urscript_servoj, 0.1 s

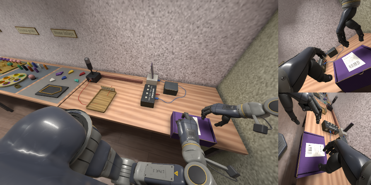R joints 49 75 -74 82 99 -78 -47, 514 -167 167, 0 0 -100, 23 97 0, 46, tips 15 17 124, 21 79 126, 4 77 125, -13 77 122, -27 88 110. L joints -71 22 1 104 -74 -98 55, 400 -48 185, 55 17 -82, -78 -24 -57, 70, tips 14 -4 125, 24 -89 126, 6 -89 126, -10 -40 66, -22 -39 59. Torso joints 563. Base. Head 30 44. Camera 104 39 628, 62 36 -70, 50 -87 0
servoj([0.8469, 1.3041, -1.2835, 1.4330, 1.7306, -1.3601, -0.8219]) # right
rq_move(132) # right
set_thumb([0.015, 0.017, 0.124]) # right
set_index([0.021, 0.079, 0.126]) # right
set_middle([0.004, 0.077, 0.125]) # right
set_ring([-0.013, 0.077, 0.122]) # right
set_little([-0.027, 0.088, 0.110]) # right
servoj([-1.2359, 0.3816, 0.0197, 1.8184, -1.2915, -1.7039, 0.9555]) # left
rq_move(69) # left
set_thumb([0.014, -0.004, 0.125]) # left
set_index([0.024, -0.089, 0.126]) # left
set_middle([0.006, -0.089, 0.126]) # left
set_ring([-0.010, -0.040, 0.066]) # left
set_little([-0.022, -0.039, 0.059]) # left
set_torso([0.563])
set_base([0.000, 0.000, 0.0000])
set_head([0.5241, 0.7719])

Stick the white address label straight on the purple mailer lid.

servoj([0.8269, 1.2866, -1.2962, 1.4467, 1.7035, -1.3312, -0.7891]) # right
rq_move(152) # right
set_thumb([0.015, 0.021, 0.124]) # right
set_index([0.021, 0.074, 0.126]) # right
set_middle([0.004, 0.072, 0.125]) # right
set_ring([-0.013, 0.072, 0.122]) # right
set_little([-0.028, 0.091, 0.109]) # right
